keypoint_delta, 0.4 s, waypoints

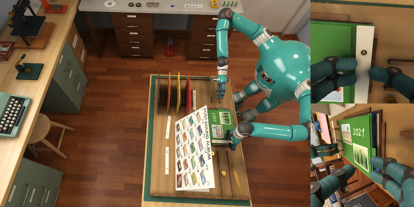R 448 1106 652, -4 51 -86, 4 86 50, 20, tips 0 -19 146, 12 18 147, -12 18 147. L 460 1148 352, 0 100 0, -4 0 -100, 14, tips 0 17 129, 12 -14 130, -12 -14 130. Base. Camera 2002, 0 88 48, 100 0 0

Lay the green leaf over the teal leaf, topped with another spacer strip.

Rt500501500i500500500m500500500 L499513501501499513500500485t500496498i500503499m500502499 B500500500
